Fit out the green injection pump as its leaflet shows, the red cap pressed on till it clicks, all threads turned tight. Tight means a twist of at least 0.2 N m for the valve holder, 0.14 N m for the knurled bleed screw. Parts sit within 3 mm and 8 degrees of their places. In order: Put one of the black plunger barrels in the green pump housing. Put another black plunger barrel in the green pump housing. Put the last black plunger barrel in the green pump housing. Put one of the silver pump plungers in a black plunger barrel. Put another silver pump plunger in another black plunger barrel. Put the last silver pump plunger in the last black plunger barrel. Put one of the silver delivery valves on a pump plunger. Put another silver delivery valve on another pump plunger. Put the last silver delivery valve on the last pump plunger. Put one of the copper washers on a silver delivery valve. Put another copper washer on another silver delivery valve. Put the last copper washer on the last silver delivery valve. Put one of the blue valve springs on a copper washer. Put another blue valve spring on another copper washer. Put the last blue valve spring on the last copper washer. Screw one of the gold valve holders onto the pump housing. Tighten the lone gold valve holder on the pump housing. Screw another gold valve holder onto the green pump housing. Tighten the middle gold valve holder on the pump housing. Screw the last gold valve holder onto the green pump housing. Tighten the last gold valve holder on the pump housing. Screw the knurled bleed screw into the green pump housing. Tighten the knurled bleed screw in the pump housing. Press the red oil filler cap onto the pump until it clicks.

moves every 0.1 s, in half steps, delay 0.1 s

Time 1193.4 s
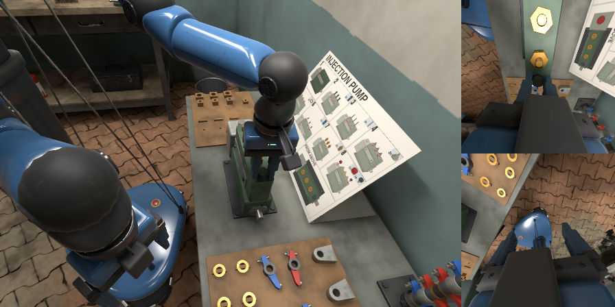C548 R466605281500600500445500417094e402568323 L520605331500600500600500504025e461540384

hold
L500498500500508500500
L500498500500544500500
L500498500500584500500
L500498500500604500500
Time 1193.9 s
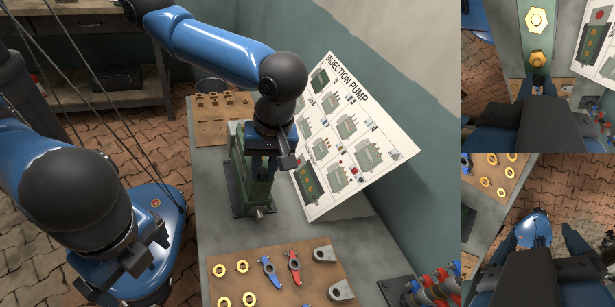C548 R466605281500600500445500417094e402568323 L520605331500600500598500480025e461540384

L500498500500610500500
L500498500500610500500
L500498500500610500500
L500498500500610500500
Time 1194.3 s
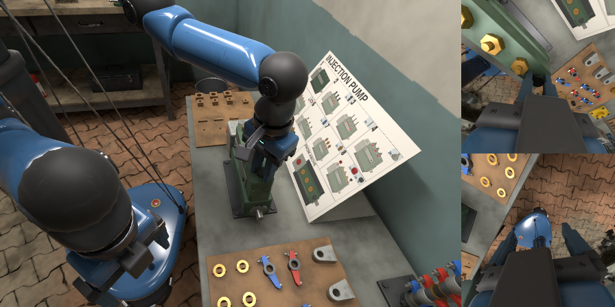C548 R466605281500600500445500417094e402568323 L520606331500600500552500415025e461540384

L500498500500610500500
L500500500500610500500
L500500500500610500500
L500500500500610500500
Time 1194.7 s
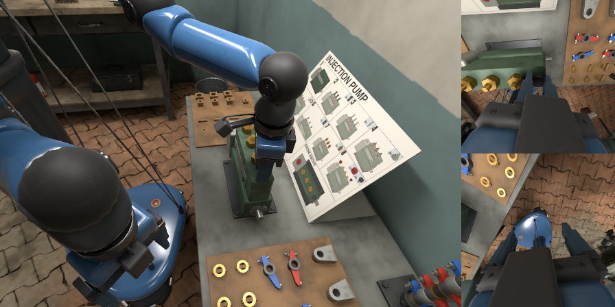C548 R466604281500600500445500417094e402568323 L520606331500600500471500404025e461540384

L500500500500610500500
L500500500500610500500
L500500500500610500500
L500500500500612500500
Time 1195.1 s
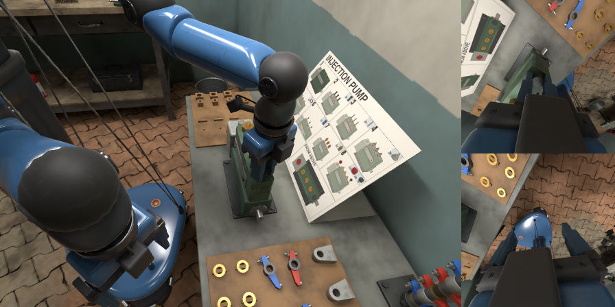C548 R466605281500600500445500417094e402568323 L520606331500600500406500467025e461540384

L500500500500610500500
L500500500500610500500
L500500500500610500500
L500500500498608499500
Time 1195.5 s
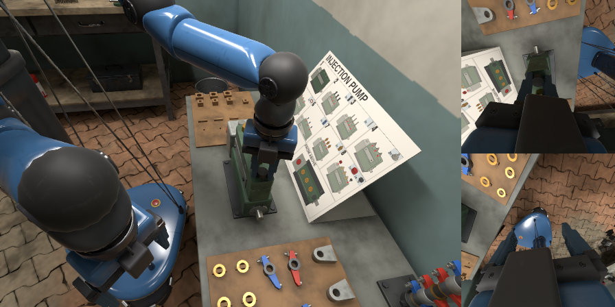C548 R466605281500600500445500417094e402568323 L520606331500600500412500548025e461540384

L500500500498604499500
L500500500500586500500
L500500500500566500500
L498500499500558500500
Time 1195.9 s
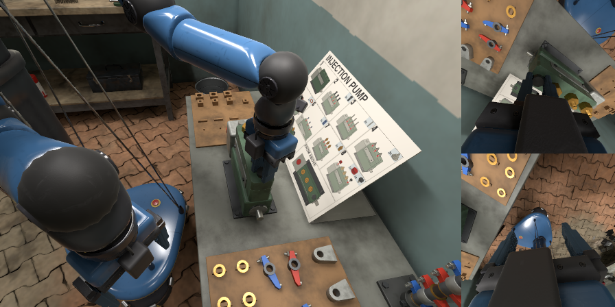C548 R466604281500600500445500417094e402568323 L520606331500600500454500589025e461540384

L498498499500554500500
L500498500500534500500
hold
hold
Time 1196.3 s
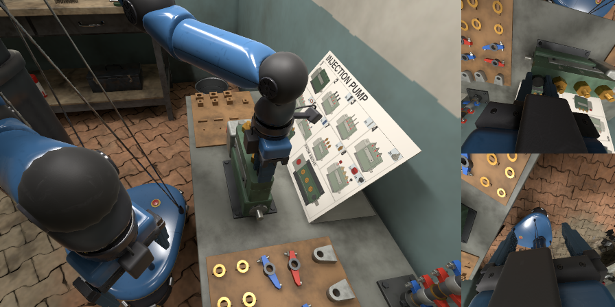C548 R466605281500600500445500417094e402568323 L520606331500600500483500598025e461540384

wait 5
L500498500501500498510
L500498500501500498506
hold
hold
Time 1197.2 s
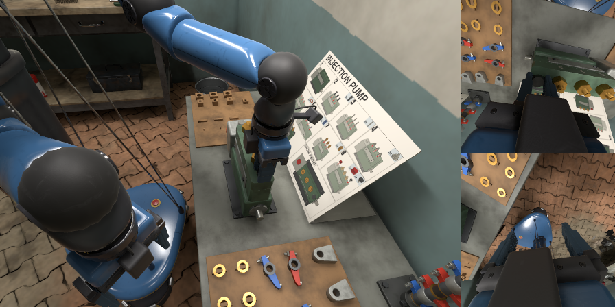C548 R466605281500600500445500417094e402568323 L520605331500600500483500598035e461540384

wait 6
L499500502
hold
hold
hold
L500482500
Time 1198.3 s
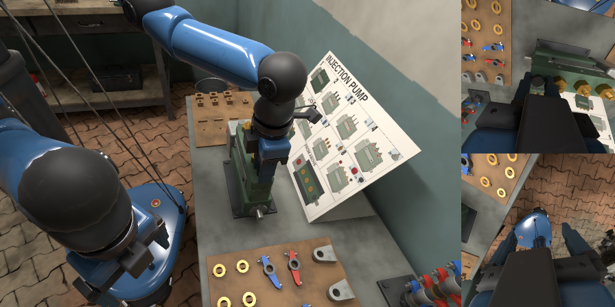C548 R466605281500600500445500417094e402568323 L520606331500600500483500598031e460541385

L499462502
L497450508500496500500
L495452519499490502513
L491470537499478502500
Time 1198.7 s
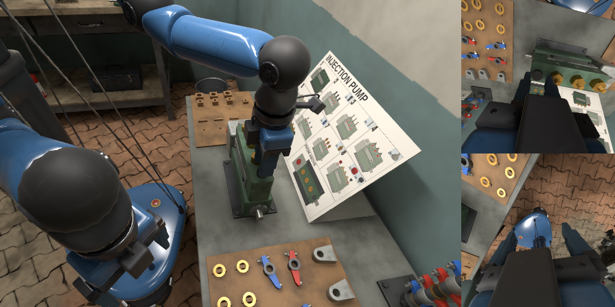C548 R466605280500600500445500417094e402568323 L520597332500600500480500598031e460542386

L487492553500468500500
L487502559500466500500
L488502562500464500500
L487502561502464501500
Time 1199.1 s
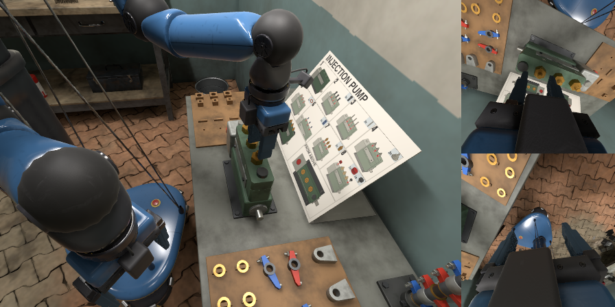C548 R466605281500600500445500417094e402568323 L517595344501600499458501591044e455550395

L487502561502464501500
L487500561500464500500
L488500562498464499500
L488500562498464499500
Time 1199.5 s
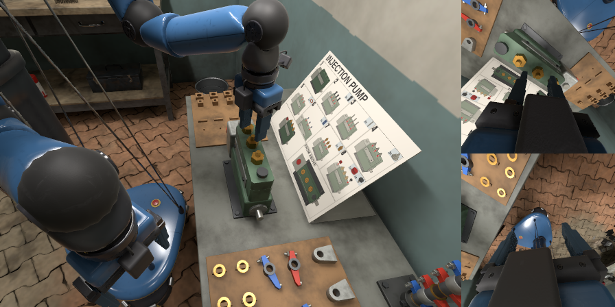C548 R466605281500600500445500417094e402568323 L514595357501600499435501576044e449556403

L488500562499464497500
L487502561499464497500
L487504559500464500500
L487510559500464500500
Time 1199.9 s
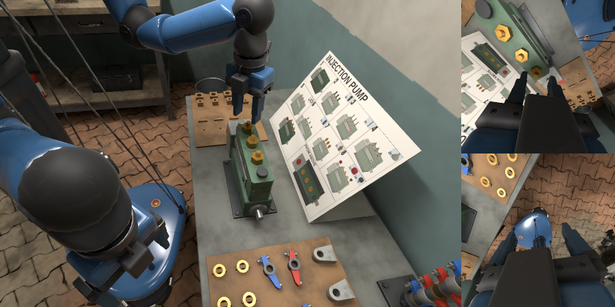C548 R466604281500600500445500417094e402568323 L511596373503600498415503552044e443561411

L487522561500464500500
L486534563501464503500
L488542562501464504500
L487546561501464503500
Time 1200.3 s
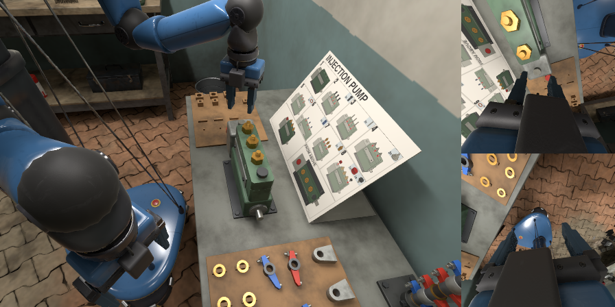C548 R466605281500600500445500417094e402568323 L509601384502600499405502530044e436564418

L487548561501464503500
L487554561501464503500
L487564559502466501500
L489572554502470501500
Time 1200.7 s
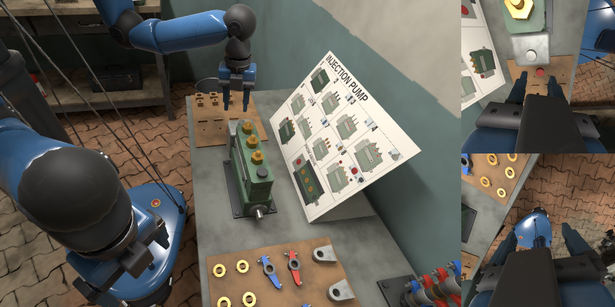C548 R466604281500600500445500417094e402568323 L506613398500600499400500502044e429566423

L489576547500474500500
L492560533500480500500
L494540521501486498500
L499518510
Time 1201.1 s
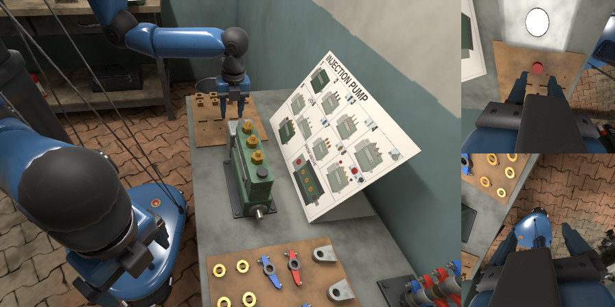C548 R466604281500600500445500417094e402568323 L504627407500600500401500484044e426567425

L499504504
hold
L500500500
L501502498
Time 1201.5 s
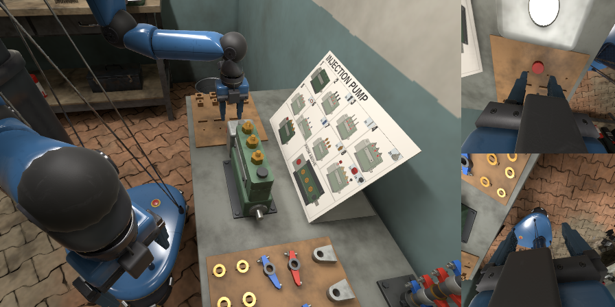C548 R466605281500600500445500417094e402568323 L503629408501600500402501483044e425567425

L501518498
L501536498
L501552498
L500558500
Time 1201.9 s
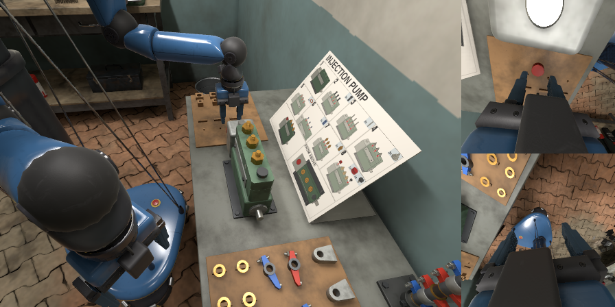C548 R466604281500600500445500417094e402568323 L504635407500600500401500483044e426567425

L500548500
L500530500
L500514500500500500500
hold
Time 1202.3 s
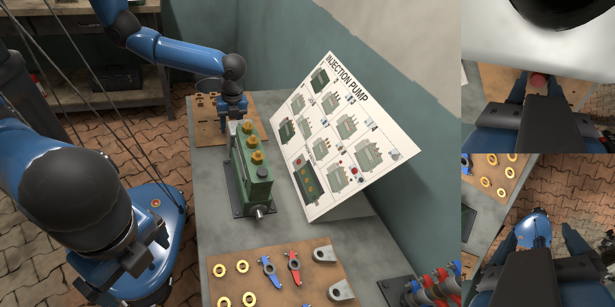C548 R466605281500600500445500417094e402568323 L504644407500600500401500483044e428567425

hold
L500500500500500500480
hold
hold
hold
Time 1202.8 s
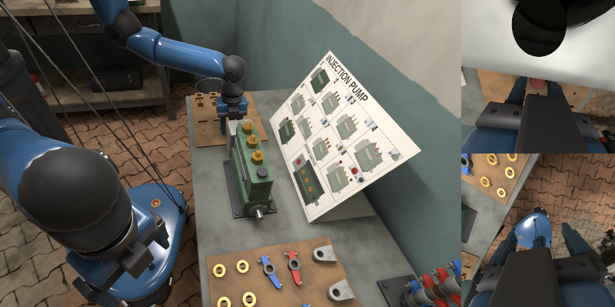C548 R466605281500600500445500417094e402568323 L504644407500600500401500483033e428567425

hold
hold
hold
L498498499500500500492
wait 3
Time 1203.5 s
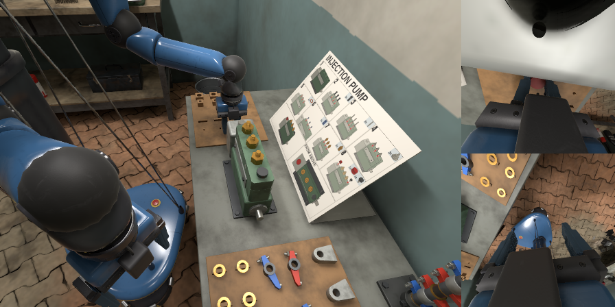C548 R466605281500600500445500417094e402568323 L503644407500600500401500483031e427567425

L500484500
L501464496
L504440489
L507422481
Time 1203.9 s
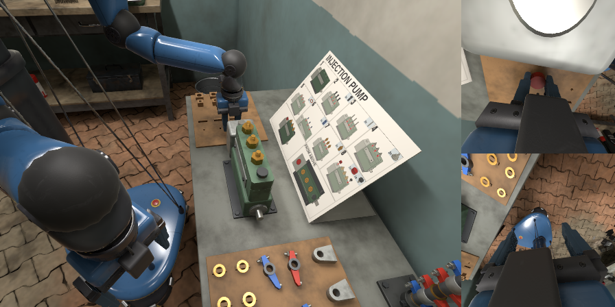C548 R466605281500600500445500417094e402568323 L504636406500600500401500483031e427567425

L508410473
L509408469
L511412464
L514420454
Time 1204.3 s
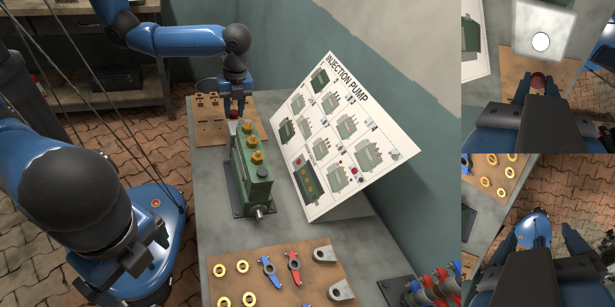C548 R466604281500600500445500417094e402568323 L506614398501600500401501483031e430566423

L519444441
L522470432
L518488443
L512494460
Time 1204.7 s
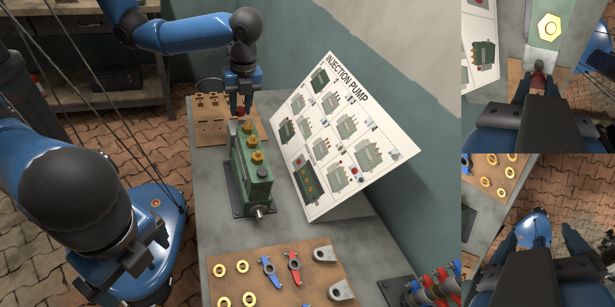C548 R466605281500600500445500417094e402568323 L510609387500600501401500483031e438564417

L505498481
hold
hold
hold
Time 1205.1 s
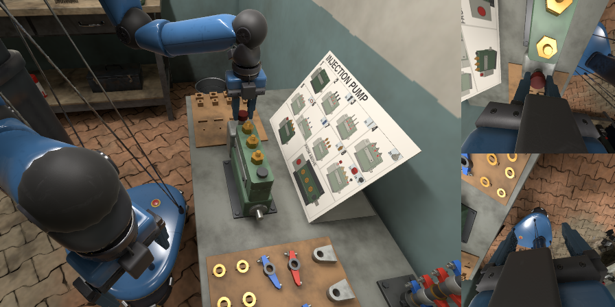C548 R466604281500600500445500417094e402568323 L511608384500600500401500483031e439563416

L500508500
L500516500
L500520500
L500518500
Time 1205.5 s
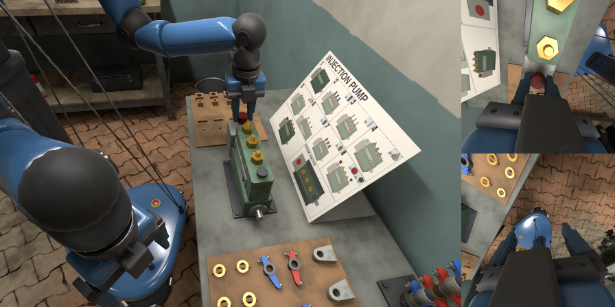C548 R466605281500600500445500417094e402568323 L511611384500600500401500483031e439563416

L499516502
L499516502
L499520502
L499522502
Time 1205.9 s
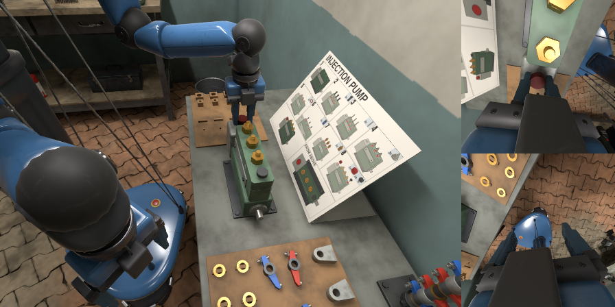C548 R465604281500600500445500417094e402568323 L511614384500600500401500483031e438564417

hold
L499508502
hold
hold
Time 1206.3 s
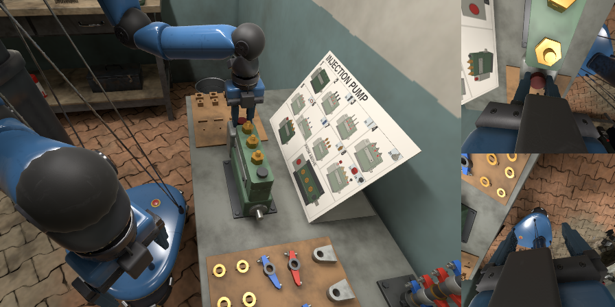C548 R465604281500600500445500417094e402568323 L511615384501600500401501483031e438564416

L501502503
L501496503
hold
hold
hold
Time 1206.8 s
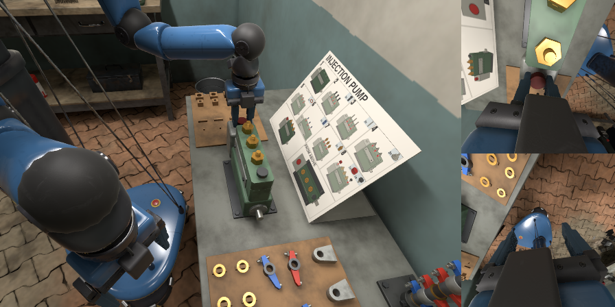C548 R466605280500600500445500417094e402568323 L511615384500600500401500483031e438564417

L499498502
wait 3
L500500500500500500500
hold
hold
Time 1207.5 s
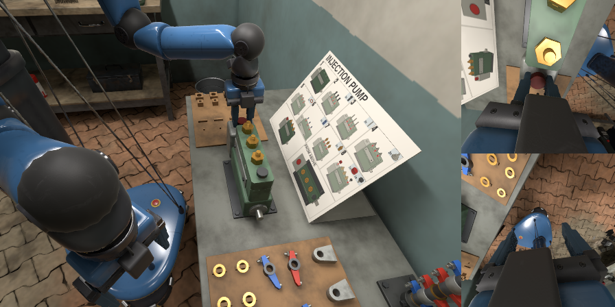C548 R466605281500600500445500417094e402568323 L511615384501600500401501483031e438564417

hold
L499500502500500500510
L499500502500500500507
hold
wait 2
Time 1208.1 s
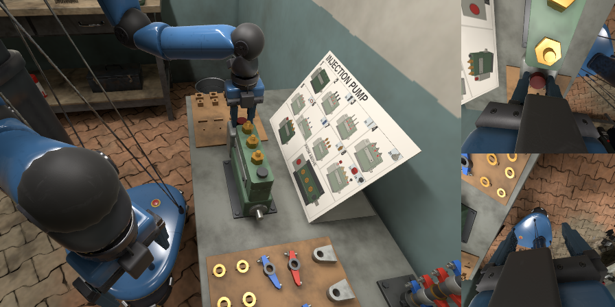C548 R466605281500600500445500417094e402568323 L511615384501600500401501483038e438564417

hold
hold
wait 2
L500496500
L500480500499500502500
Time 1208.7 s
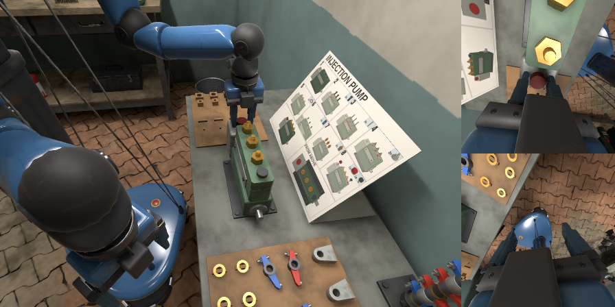C548 R466605281500600500445500417094e402568323 L511615384501600500401501483038e438564417

L499462504
L495456515
L488462534
L476476560
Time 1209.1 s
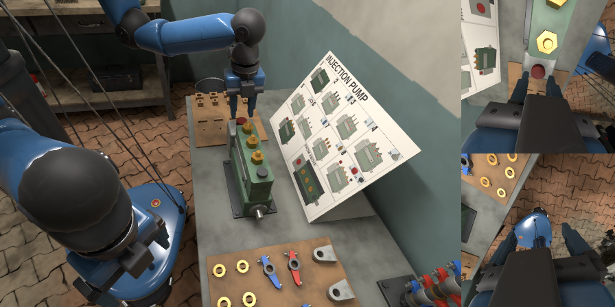C548 R466605280500600500445500417094e402568323 L509606389500600500401500483038e437564418

L468488582
L462494595
L461496597
L464496593
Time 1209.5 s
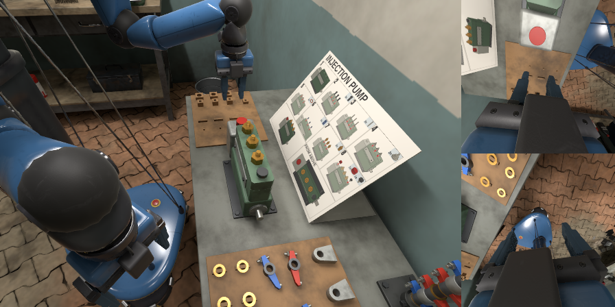C548 R466604281500600500445500417094e402568323 L501604410500600499401500483038e427567425

L467496586503500499500
L474498565
L483498543502500501500
L492500523
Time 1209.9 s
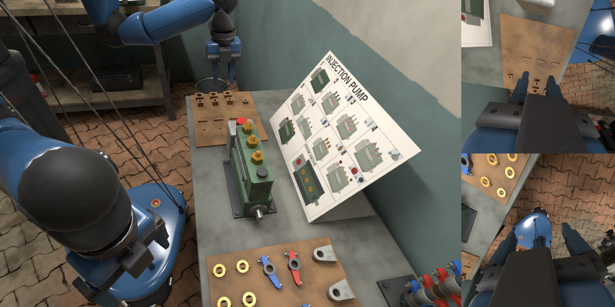C548 R466604281500600500445500417094e402568323 L496604422501600500401501483038e419568428

hold
L500500500
hold
hold
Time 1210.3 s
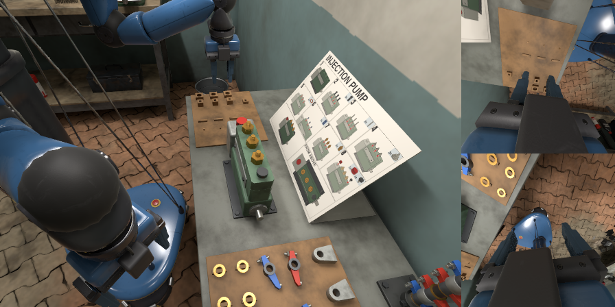C548 R466605281500600500445500417094e402568323 L496604423500600500401500483038e419568428

hold
hold
hold
hold
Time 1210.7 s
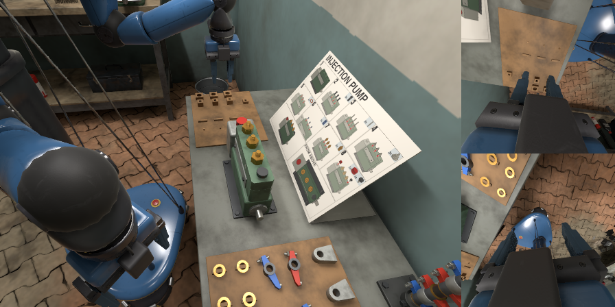C548 R466604281500600500445500417094e402568323 L495604423500600500401500483038e419568428

hold
hold
hold
hold
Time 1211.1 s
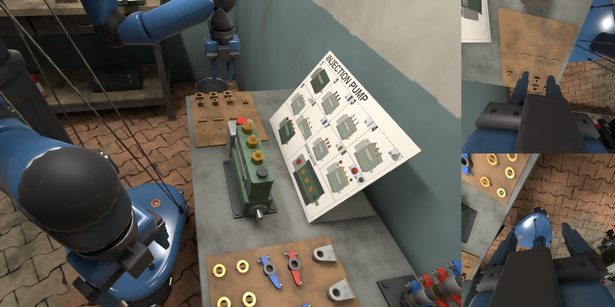C548 R466605281500600500445500417094e402568323 L496604423500600500401500483038e419568428

done
